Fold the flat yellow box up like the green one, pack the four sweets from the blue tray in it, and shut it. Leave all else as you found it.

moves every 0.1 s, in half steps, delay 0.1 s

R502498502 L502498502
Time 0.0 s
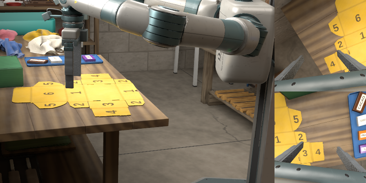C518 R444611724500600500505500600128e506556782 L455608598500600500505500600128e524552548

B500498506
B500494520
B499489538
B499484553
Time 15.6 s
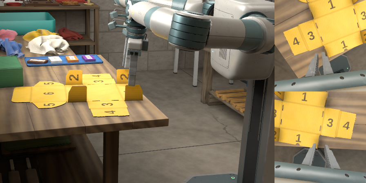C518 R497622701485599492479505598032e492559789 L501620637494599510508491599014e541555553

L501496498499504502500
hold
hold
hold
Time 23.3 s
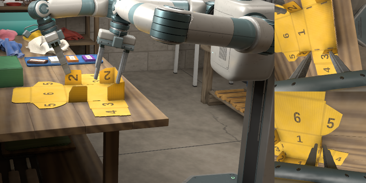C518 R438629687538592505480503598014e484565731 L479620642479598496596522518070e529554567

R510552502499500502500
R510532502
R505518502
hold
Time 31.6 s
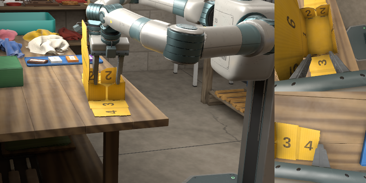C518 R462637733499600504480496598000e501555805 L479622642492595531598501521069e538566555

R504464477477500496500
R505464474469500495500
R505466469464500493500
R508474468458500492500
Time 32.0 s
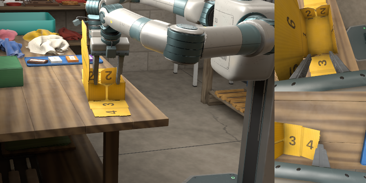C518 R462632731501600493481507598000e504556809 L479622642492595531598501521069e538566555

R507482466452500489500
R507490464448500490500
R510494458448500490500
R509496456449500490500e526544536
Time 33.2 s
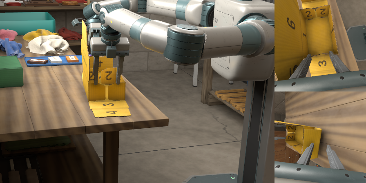C518 R466626714513576436485565574063e512571821 L480622642492595531598501521069e538566555

R510482458502500501500
R511480446506500501500
R514478434510500502500e463466455
R515478428514500502500e456460443
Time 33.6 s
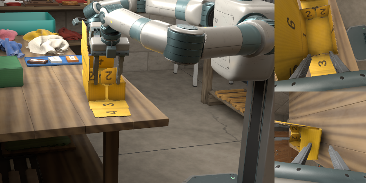C518 R467623708513576436485565574066e509569817 L480622642492595531598501521069e538566555

R517480424518500504492e453454435
R516486426520500505500
R516494430522500505497
R514502440524500504500
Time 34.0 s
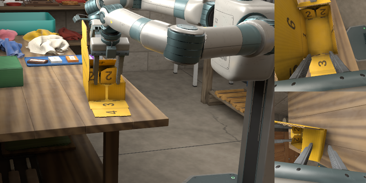C518 R469620697511582443484558580055e502562808 L480622642492595531598501521069e538566555

R511510450524500504500
R507518466524500504500
R505528480522500505497
R501532492523500504500
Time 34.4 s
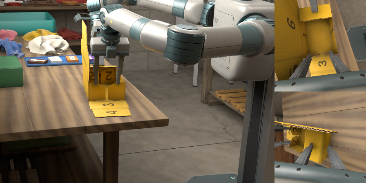C518 R471622689509588454483547587052e497556797 L480622642492595531598501521069e538566555

R501532498524500504490
R500530504531498505500e479466440
R499528508536500507490e478460431
R499522513542500508489
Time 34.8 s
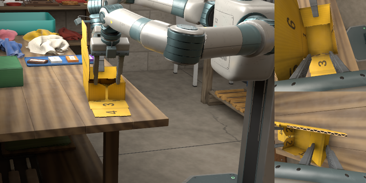C518 R471626689507594467482534592035e494552790 L480622642492595531598501521069e538566555

R498520510544500509500
R500524504544500509503
R500528500542500510500
R502524496532500508500
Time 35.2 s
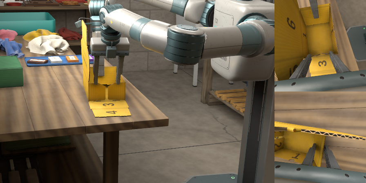C518 R470630690502599489481511597035e490546776 L480622642492595531598501521069e538566555

hold
R500506500
hold
hold
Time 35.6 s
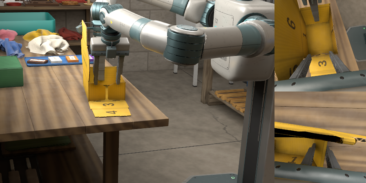C518 R471632690500600500480500598035e489545770 L480622642492595532598501521069e538566555

hold
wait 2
R500518500
R500532500
R500532500
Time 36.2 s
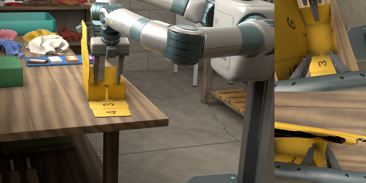C518 R470633690500600500480500598035e489546770 L480622642492595531598501521069e538566555

R500520500500500500493
R498504504
R499500508500500500490
R497500516502500501490
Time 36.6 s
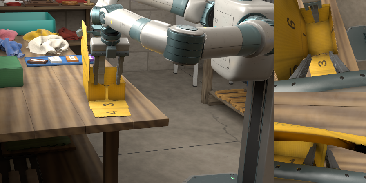C518 R470636690500600500480500598028e489547771 L480622642492595531598501521069e538566555

R497500521
R495500520504500502492
R497502516504500500490
R497502512502500501491
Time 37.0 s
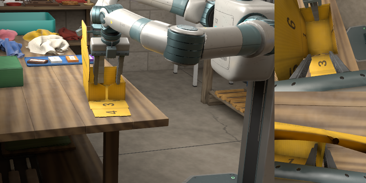C518 R470636692500600499480501598017e489547773 L480622642492594532598501521069e538566555

R499502508502500501492
R499502506502500501494e500494496
R500502504502500501495
R500502504500500500495
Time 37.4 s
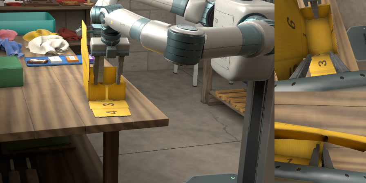C518 R470636692500600500480500598009e489546773 L480622642492595532598501521069e538566555

R500504504
R499510506
R499518508
R499526508
R498534510
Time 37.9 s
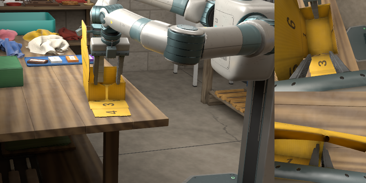C518 R470636692500600500480500598009e489546772 L480622642492595532598501521069e538566555

R498540510
R497542512
R499540513
hold
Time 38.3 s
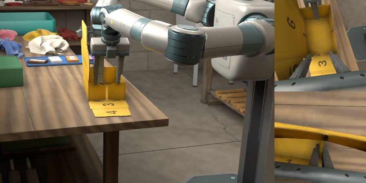C518 R470637692499600499480500598010e489548773 L480622642492594532598501521069e538566555

hold
hold
hold
L504508500
L506494496495500496497
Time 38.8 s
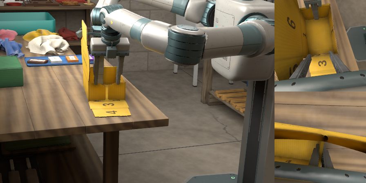C518 R470638692499600499480500598009e489548773 L480622642492594532598501521069e538566555

L510482492494494495500
L513472486493484492493
L515470476491472491500
L517476468488462488493
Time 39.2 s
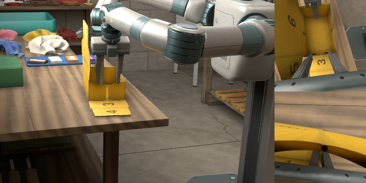C518 R470638692499600498480501598009e489548774 L481619640494596529597499525060e538563555

L518486460487456485500
L521492459487454485494
L519496458487452485500
L519498458486452487493e511474494
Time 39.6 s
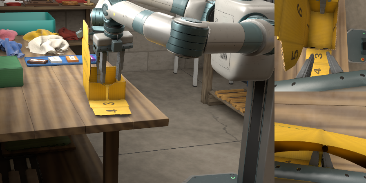C518 R470638693499600498480501598009e489548774 L484617633495598521588495547047e540559553

L515502456486450487500
L513506456487450490494
L510514454491448491500
L506520452492448494494
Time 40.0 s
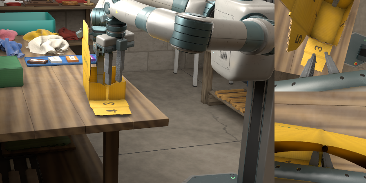C518 R470638693499600498480501598009e489548774 L486617626496599513572493569034e542556552

L503522453494448495500
L503524453492448494494
L503524453492448494500
L503526453491448496494
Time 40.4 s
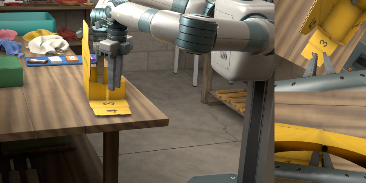C518 R470638693499600499480501598009e489548774 L487621618496600508549495587022e545557549

L503524453493448497500e517500486
L504524451493450497494
L504524451493450497500
L503524453492448494497
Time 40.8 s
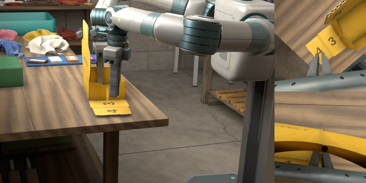C518 R470638693499600499480501598009e489548774 L488625611497600503523497597010e548557546

L505524454492448494500
L505524454494450495495
L504522458493454497500
L503518464495462498500
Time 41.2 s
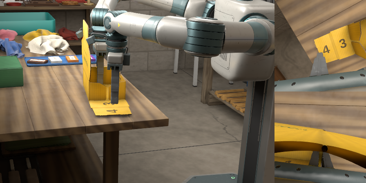C518 R470638693499600499480501598009e489548774 L489629603499600499495501600000e550559545

L502510477495474498500
hold
hold
L499500502
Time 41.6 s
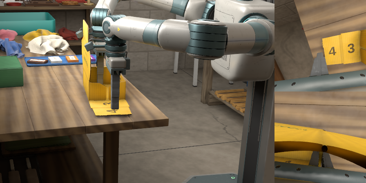C518 R470638693499600499480501598009e489548774 L489631599501600497481503598000e551559544

hold
L499500502500500500500
hold
hold
L498500504
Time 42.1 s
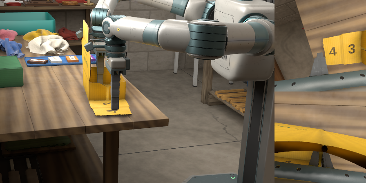C518 R470638693499600499480501598009e489548774 L489631599501600497481503598000e551559544

L498500505
hold
hold
hold
hold
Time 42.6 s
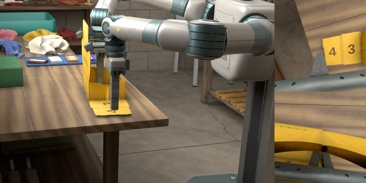C518 R470638693499600499480501598009e489548774 L489631599501600497481503598000e550559544

L502524505
L503546508e496520500
L503554508e492522503
L501546507
L500526511
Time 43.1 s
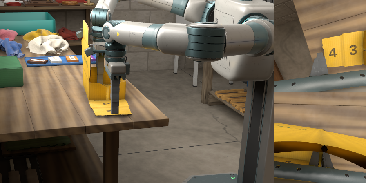C518 R470638693499600499480501598009e489548774 L489637600501600497481504598000e550562544

L497512516
L496502518
L496498518
L498492514
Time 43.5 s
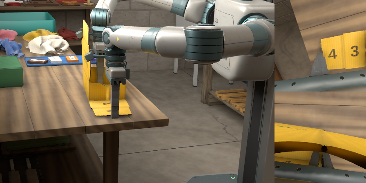C518 R470638693499600499480501598009e489548774 L489639601501600496480504598000e548563545

L498484514
L496474514505500502500
L495468515510500502500
L496464518516500503500
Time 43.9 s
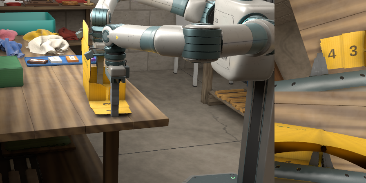C518 R469638693499600500480500598009e489548774 L489637602501600496480504598000e549562545

L495464520522500505500
L496464523528502506500
L495466526536502507500
L494474528542502508500
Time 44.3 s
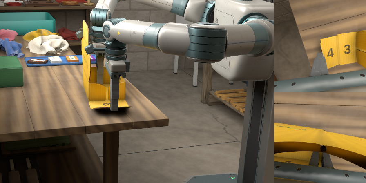C518 R469638693499600500480500598009e489548773 L488632604498600507480493598000e553562542

L495480531546500510500
L493488534550500511500e553538465
L494492539552500510500e549540469
L492494542551500510500
